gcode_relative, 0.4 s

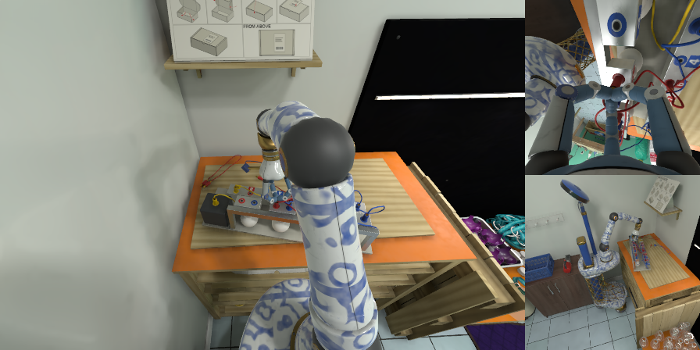R 434 78 1050, -35 -9 -93, 66 -73 -18, 0, tips 0 -8 133, 3 3 132, -8 3 133. Base. Head -3 46. Camera 17 146 1597, 70 -4 -72, -5 -100 0

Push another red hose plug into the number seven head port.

G91 G1 X0.8 Y0.0 Z6.4
